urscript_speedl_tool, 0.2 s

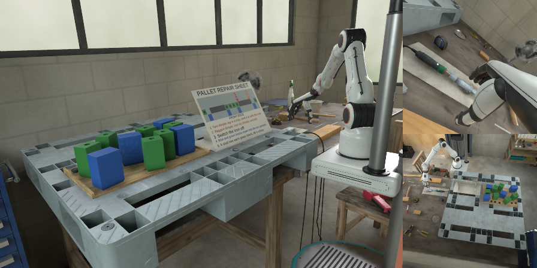R 629 446 1741, -1 100 2, -67 -2 74, 120, tips 21 -4 177, 30 137 178, 6 137 178, -18 138 173, -39 137 151. Base. Camera 1396, -2 28 96, 100 6 0

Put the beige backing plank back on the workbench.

speedl(in_tool([-0.082, -0.217, 0.028, 0.00, 0.00, 0.00]), a=5)
rq_move(31)
set_thumb([0.000, 0.000, 0.000])
set_index([0.000, 0.000, 0.000])
set_middle([0.000, 0.000, 0.000])
set_ring([0.000, 0.000, 0.000])
set_little([0.000, 0.000, 0.000])
set_base([0.000, 0.000, 0.00])
